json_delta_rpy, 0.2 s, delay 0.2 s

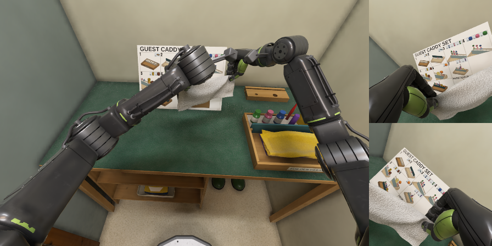R 659 -174 253, 21 24 -95, 87 39 30, 5, tips 16 30 124, 17 51 125, 3 50 127, -12 47 122, -28 49 110. L 582 -1 265, 31 -1 -95, -87 -40 -28, 2, tips 13 -31 124, 17 -47 124, 4 -48 126, -13 -47 122, -28 -49 110. Base. Head 0 48. Camera 103 -2 600, 67 0 -75, 0 -100 0

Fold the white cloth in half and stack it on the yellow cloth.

{"right": {"position": {"x": -0.4, "y": 0.5, "z": -0.2}, "grip": 0.00}, "left": {"position": {"x": 0.2, "y": 0.4, "z": 0.1}, "grip": 0.00}}
